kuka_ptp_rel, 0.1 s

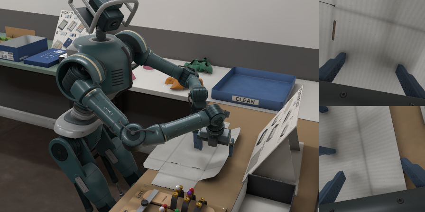R joints 57 17 -48 71 -111 91 -51, 549 -55 47, -2 41 -91, 100 0 -2, 110. L joints 61 23 -72 97 -121 96 67, 454 64 14, 9 0 -100, 0 -100 0, 99. Torso joints 347. Base. Camera 841 -1483 853, -32 86 -40, 93 36 2

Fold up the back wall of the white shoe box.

R: PTP_REL {A1 -0.07, A2 0.63, A3 0.28, A4 2.16, A5 0.53, A6 0.94, A7 1.45}
L: GRIP(99.7)
